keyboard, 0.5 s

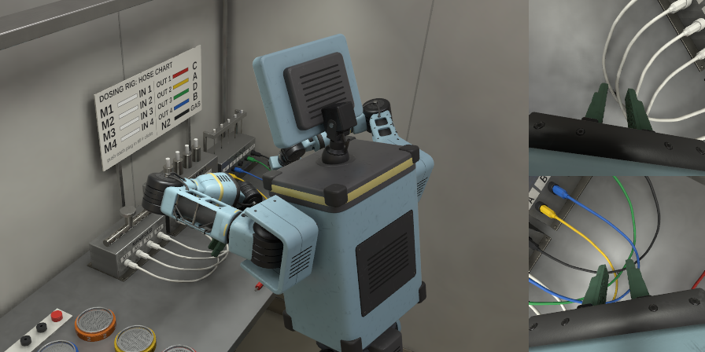R 101 1086 1804, -15 86 48, 95 0 30, 27. L -109 1127 1422, -48 86 -16, -32 0 95, 27. Base. Camera 1218, 2 51 86, 100 -4 0

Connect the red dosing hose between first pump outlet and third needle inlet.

R> d105 f29 w54 e18 L> d68 f9 s21 q17
